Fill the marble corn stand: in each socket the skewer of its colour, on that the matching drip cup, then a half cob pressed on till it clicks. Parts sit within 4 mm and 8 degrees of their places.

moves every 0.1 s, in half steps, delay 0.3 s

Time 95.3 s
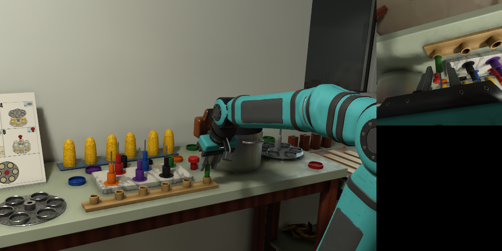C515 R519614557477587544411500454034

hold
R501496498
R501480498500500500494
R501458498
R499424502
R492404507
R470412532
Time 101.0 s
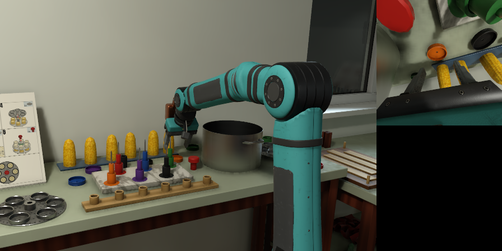C515 R493615618482586547407500464070

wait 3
R499512497
R499528497
R499546497
R501552498
R501544498
R501534498
R501518498
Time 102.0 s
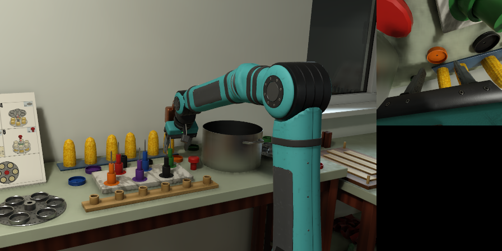C515 R493619618482586547407500464070

R501510498500500500479
hold
R501502498
R501500498
R501496498
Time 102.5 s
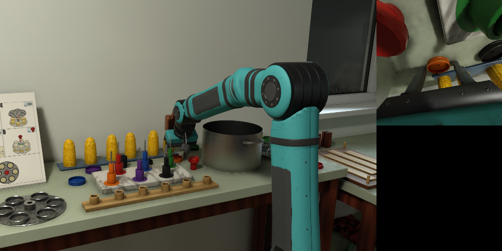C515 R493626618482586547407500464057

R500476496500500500493
R498450495500500500504
R492410486
R486382475
R474372457
R461372440
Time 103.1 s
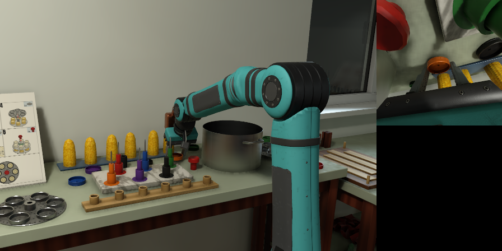C515 R493622618482587547407500464053

R448388419
R437406404
R428428392
R423448384
R421466379
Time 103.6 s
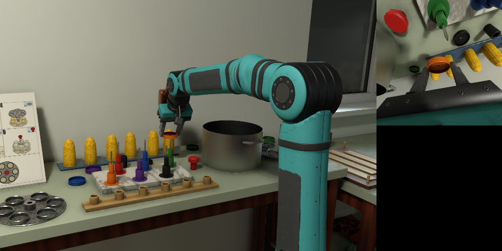C515 R486599608482586547407500464053

R419480376
R418490374
R418496376
R418498376
R418500376
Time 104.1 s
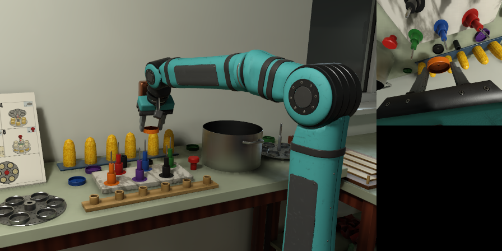C515 R471590585482586547407500464053

R418502376
R421504379
R433508397
R450510420
R469508452
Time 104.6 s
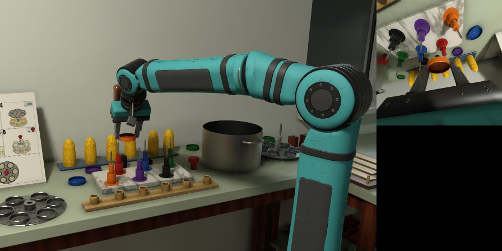C515 R454591560482586547407500464053

R486504475
hold
hold
hold
hold
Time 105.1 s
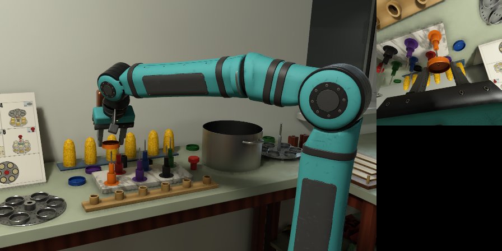C515 R445592548482586547407500464053

hold
hold
R504496500
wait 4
R502510501
R502522501
R502540501
R502548501
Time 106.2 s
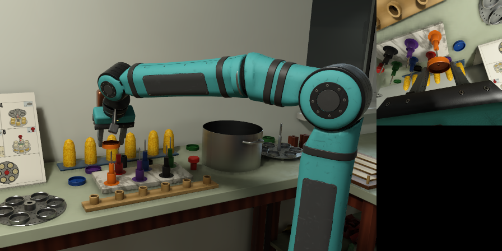C515 R446592547482586547407500464053

R503552499
R503550499
R503538499
R503528499
R503514499
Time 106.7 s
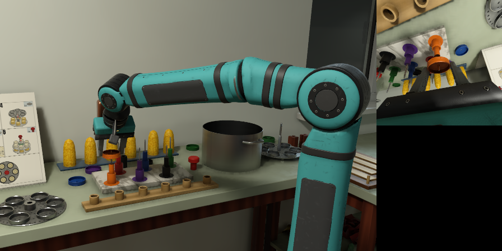C515 R446601548482586547407500464053

R501508498500500500513
hold
hold
R503498499
hold
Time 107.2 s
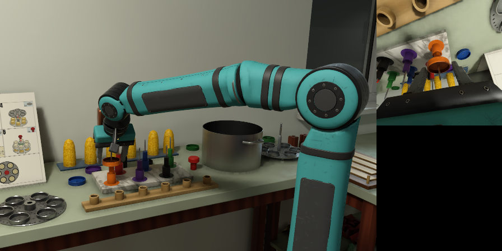C515 R446606548482586547407500464066

hold
R501472498500502500500
R495450502
R475440535500506500500
R455450573500508500500
R435472608500510500500
R428492623500510500504
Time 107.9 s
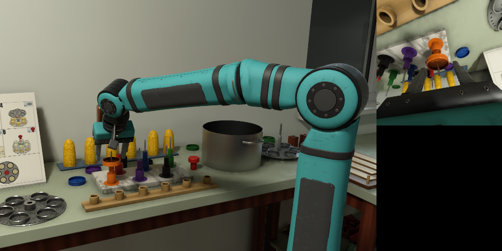C515 R445602548482587547407500464066

R429510626500508500500
R432528621502508501500
R441556607502508501500
R449580589
R467588561
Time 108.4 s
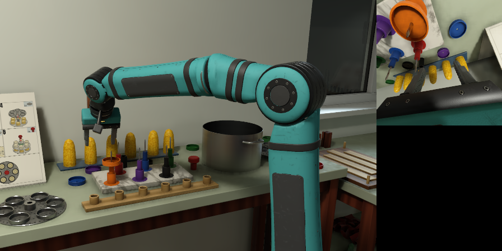C515 R432598569485587547405500470070

R482578534501502502500
R496550515
R501524502
R502506501
hold
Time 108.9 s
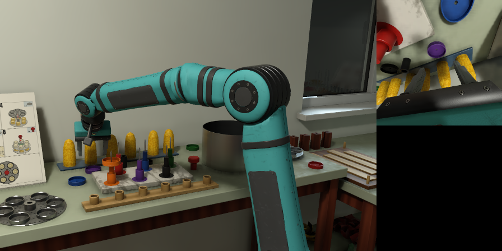C515 R424613584487587548404500473070

hold
R502512499
R502528499
R502546499
R502552499
R502546499
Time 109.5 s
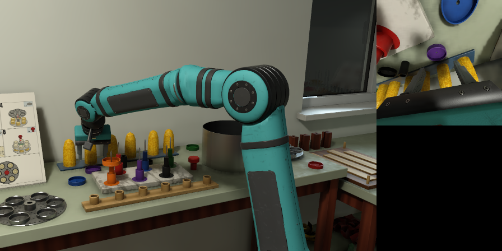C515 R424616584487586548404500474070

R502532499
R502518499
R504510499500500500479
hold
R502502501
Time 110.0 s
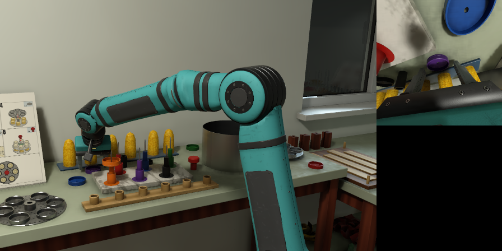C515 R424625584486586548404500474070

R502500501500500500494
R502496501
R502478501
R504456499
R510420494
R517394490
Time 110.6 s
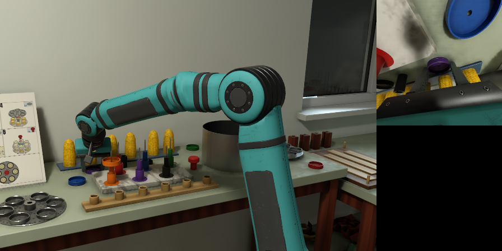C515 R424626584487586548404500474053

R528378483
R540376474
R558384464
R575398454
R590418444
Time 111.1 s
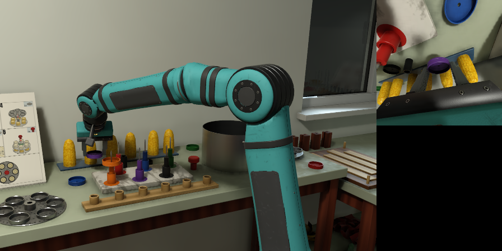C515 R426610582487586548404500474053

R602438437
R610458431
R613474429
R613490428
R609500431
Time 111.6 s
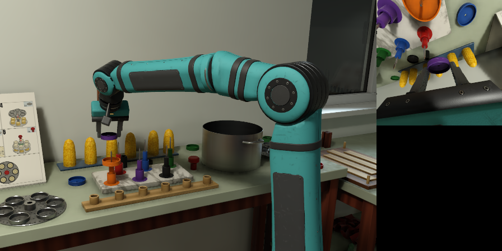C515 R442592572486586549404500473053

R593506443
R570510457
R542510474
hold
hold
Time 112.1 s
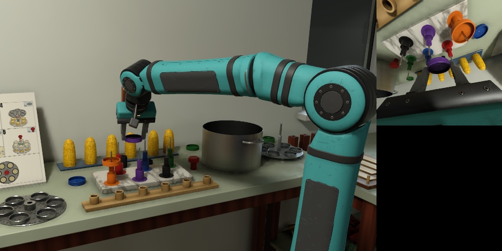C515 R463591559486586549404500473053

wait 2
R501508496
R501522496
R503538497
R502550499
R502552499
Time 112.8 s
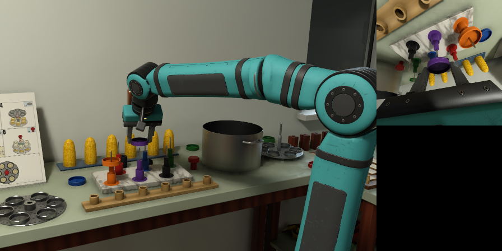C515 R466593557487586548404500474053

R502550499
R501538498
R502528499
R500516500
R502508499500500500514
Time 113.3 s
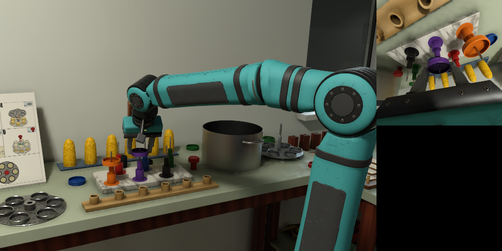C515 R466602557487586548404500474053

hold
hold
hold
hold
hold
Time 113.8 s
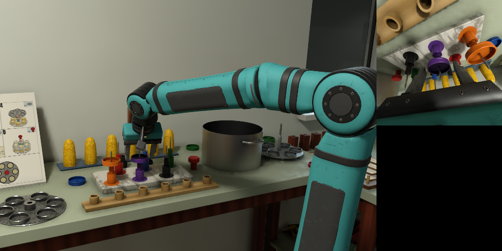C515 R466606557487586548404500474067

R500498523498496499500
R501498550494492498500
R499500585490484497500
R499500608488480497500
R499500621489476496500
R501498630489476496504
R501502631489476496500
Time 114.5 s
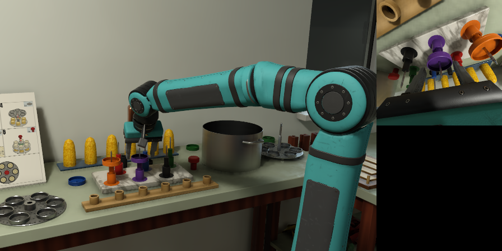C515 R466606563486588546405500470067

R502506632490476493500
R503520625490476493500
R502534615491478495500
R503546586493484496500
R501546554497490498500
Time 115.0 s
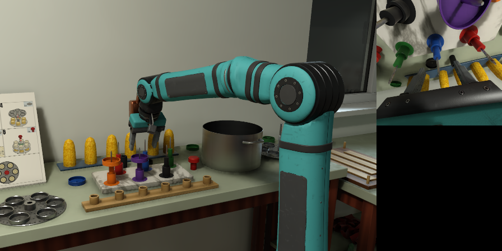C515 R466607588482592535411500455071

R501532524
R502516508
hold
hold
hold
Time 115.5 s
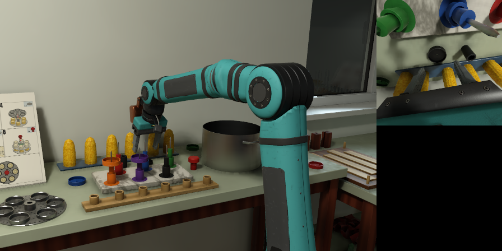C515 R466615605481594528416500445071

hold
hold
hold
R499498497
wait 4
R501512498
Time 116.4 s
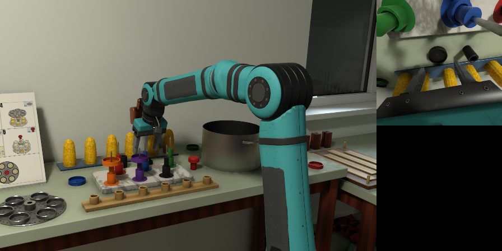C515 R466616605481594529416500445071

R501528498
R501546498
R501552498
R501546498
R501532498
R501520498
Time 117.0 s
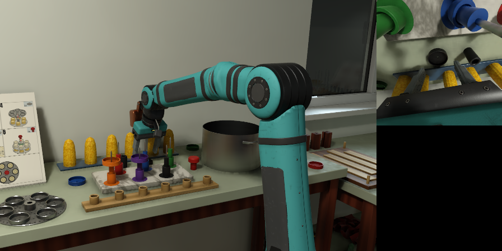C515 R466619605481594529416500445071

R501510498500500500478
hold
R501500498
hold
R501494498
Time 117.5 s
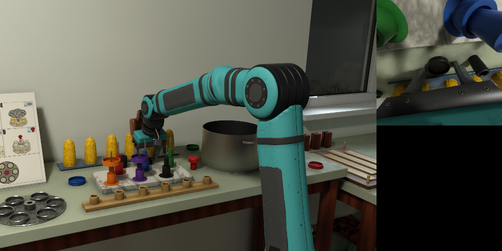C515 R466627605481594529416500445058

R502476497500500500493
R502452497500500500504
R505414492
R509388482
R516372468
R525370452
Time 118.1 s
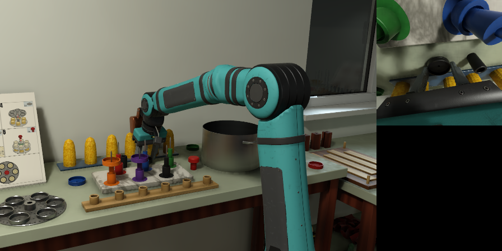C515 R466623605481594529416500445053

R536382430
R545404413
R555432395
R562458383
R567480376
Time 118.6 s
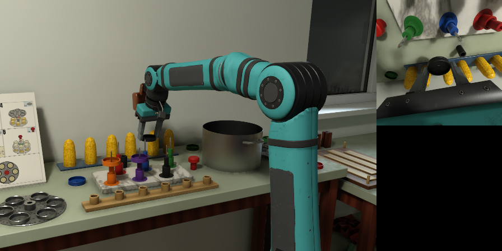C515 R470600597481594529416500445053

R566490378
R556496396
R544498419
R526500450
hold
